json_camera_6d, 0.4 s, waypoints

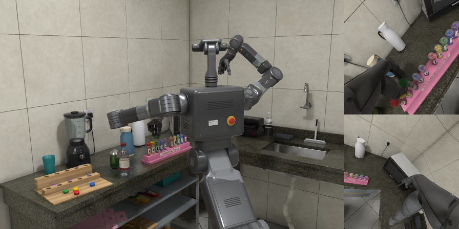R 340 -270 2066, 2 98 19, -40 -17 90, 96, tips 15 -12 123, 21 106 124, 4 106 125, -13 107 122, -28 104 102. L -97 137 2018, 1 98 19, 49 16 -86, 19, tips 15 -29 124, 24 -62 125, 6 -64 125, -10 -43 56, -22 -42 51. Base. Camera 681, -1 -98 -19
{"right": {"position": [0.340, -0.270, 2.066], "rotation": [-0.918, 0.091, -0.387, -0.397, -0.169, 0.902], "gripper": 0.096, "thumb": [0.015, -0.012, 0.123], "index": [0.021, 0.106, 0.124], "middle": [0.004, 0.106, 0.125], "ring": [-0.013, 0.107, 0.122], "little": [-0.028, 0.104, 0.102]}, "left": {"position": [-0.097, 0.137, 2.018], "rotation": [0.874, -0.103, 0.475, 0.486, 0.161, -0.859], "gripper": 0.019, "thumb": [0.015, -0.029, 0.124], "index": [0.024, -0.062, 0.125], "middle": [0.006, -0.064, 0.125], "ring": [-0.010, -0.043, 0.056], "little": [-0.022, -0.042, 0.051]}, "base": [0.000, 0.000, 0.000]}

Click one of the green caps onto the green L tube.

{"right": {"position": [0.341, -0.269, 2.067], "rotation": [-0.918, 0.090, -0.386, -0.396, -0.171, 0.902], "gripper": 0.096, "thumb": [0.015, -0.012, 0.123], "index": [0.021, 0.106, 0.124], "middle": [0.004, 0.106, 0.125], "ring": [-0.013, 0.107, 0.122], "little": [-0.028, 0.104, 0.102]}, "left": {"position": [-0.099, 0.137, 2.016], "rotation": [0.869, -0.103, 0.484, 0.495, 0.159, -0.854], "gripper": 0.003, "thumb": [0.016, -0.040, 0.121], "index": [0.023, -0.056, 0.123], "middle": [0.006, -0.058, 0.123], "ring": [-0.011, -0.043, 0.056], "little": [-0.021, -0.041, 0.052]}, "base": [0.000, 0.000, 0.000]}
